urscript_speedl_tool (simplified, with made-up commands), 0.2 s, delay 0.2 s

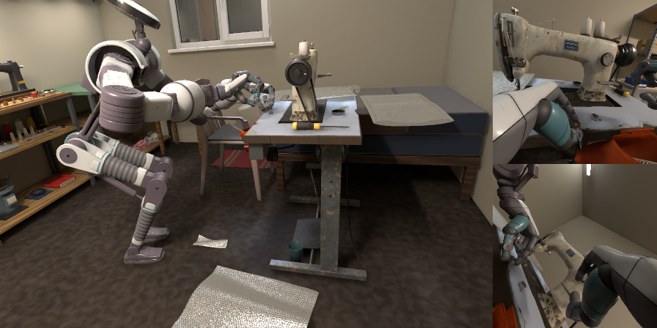R 46 264 1379, 86 51 2, 44 -76 47, 13, tips 24 35 134, 26 82 135, 9 55 93. L 70 354 1552, 5 71 -70, -96 23 17, 7, tips 22 -39 153, 24 -77 155, 9 -56 79. Base. Camera 1132, -3 39 92, 100 8 0

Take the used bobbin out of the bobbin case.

right: speedl(in_tool([0.000, 0.000, 0.000, 0.00, 0.00, 0.00]), a=5)
right: rq_move(228)
right: set_thumb([0.000, 0.000, 0.000])
right: set_index([0.000, 0.000, 0.000])
right: set_middle([0.000, 0.000, 0.000])
left: speedl(in_tool([0.004, 0.012, -0.006, 0.16, 0.01, 0.15]), a=5)
left: rq_move(255)
left: set_thumb([0.000, 0.000, 0.000])
left: set_index([0.000, 0.000, 0.000])
left: set_middle([0.000, 0.000, 0.000])
set_base([0.000, 0.000, 0.00])
